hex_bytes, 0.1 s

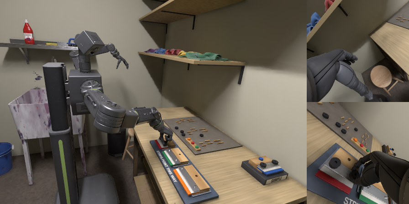R 97 500 812, 1 100 0, 97 -1 23, 5, tips 2 26 105, 23 50 106, 6 37 59, -8 34 53, -18 33 47. L -276 187 1529, 0 100 0, -92 0 -40, 81, tips 13 10 103, 18 -89 104, 3 -90 105, -11 -90 102, -24 -88 86. Base. Camera 559, 2 31 95, 100 -6 0

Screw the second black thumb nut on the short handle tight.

800800800800800800FEA7FB80E8017EF7FF801800800800800800800800800800800800800800800800000800800800800800800800800800800800800800800800800800800
